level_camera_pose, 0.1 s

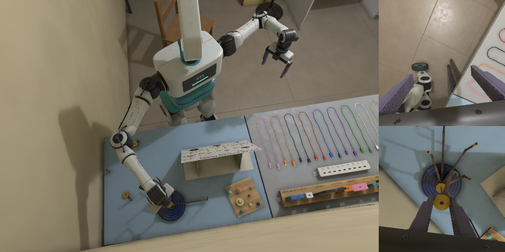R -177 1180 115, 0 100 0, 62 0 78, 35. L 442 1128 864, 0 100 0, 68 0 -74, 128. Base. Camera 1395, -5 91 41, 100 5 0
R456795279500600500562500578035 L611782466500600500568500426128 B500500500

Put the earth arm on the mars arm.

R455795279500600500562500578025
